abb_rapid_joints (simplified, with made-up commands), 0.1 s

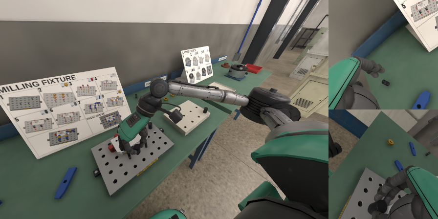R joints 76 54 -71 124 103 -69 -36, 339 -56 127, 0 -1 -100, -19 98 -1, 13, tips 15 29 124, 24 57 125, 6 58 125, -10 43 56, -22 42 51. L joints 109 111 -94 130 73 -67 32, 384 425 172, 1 -1 -100, -99 -17 0, 95, tips 15 8 124, 23 -102 125, 6 -102 126, -10 -40 66, -22 -40 59. Torso joints 272. Base. Head -26 35. Camera 120 -39 476, 67 -36 -65, -44 -90 4
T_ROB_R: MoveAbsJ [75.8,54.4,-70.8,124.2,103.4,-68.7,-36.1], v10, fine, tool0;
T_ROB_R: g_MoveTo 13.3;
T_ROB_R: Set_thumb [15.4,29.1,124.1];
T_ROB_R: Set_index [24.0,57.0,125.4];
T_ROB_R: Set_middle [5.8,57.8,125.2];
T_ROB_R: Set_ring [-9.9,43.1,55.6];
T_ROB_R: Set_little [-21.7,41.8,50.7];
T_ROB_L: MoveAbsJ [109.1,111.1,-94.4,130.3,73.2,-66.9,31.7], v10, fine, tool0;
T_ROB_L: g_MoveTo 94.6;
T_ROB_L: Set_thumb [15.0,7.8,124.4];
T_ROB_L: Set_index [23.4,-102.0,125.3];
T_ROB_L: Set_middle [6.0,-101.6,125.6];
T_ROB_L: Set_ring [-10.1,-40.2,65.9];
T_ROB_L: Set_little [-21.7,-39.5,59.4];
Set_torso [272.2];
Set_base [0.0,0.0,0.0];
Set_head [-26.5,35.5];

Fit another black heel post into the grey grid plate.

T_ROB_R: MoveAbsJ [72.8,50.9,-73.5,123.0,100.2,-67.1,-38.8], v300, fine, tool0;
T_ROB_R: g_MoveTo 0.0;
T_ROB_R: Set_thumb [16.4,49.2,117.8];
T_ROB_R: Set_index [21.7,46.9,121.4];
T_ROB_R: Set_middle [5.4,47.5,120.2];
T_ROB_R: Set_ring [-10.2,42.6,55.7];
T_ROB_R: Set_little [-21.4,41.8,50.7];
T_ROB_L: MoveAbsJ [109.1,111.1,-94.4,130.4,73.2,-67.0,31.8], v10, fine, tool0;
T_ROB_L: Set_thumb [15.2,7.2,124.9];
T_ROB_L: Set_index [23.4,-101.9,125.3];
T_ROB_L: Set_middle [5.9,-101.8,125.5];
T_ROB_L: Set_ring [-10.1,-40.2,65.4];
T_ROB_L: Set_little [-21.3,-39.6,59.1];
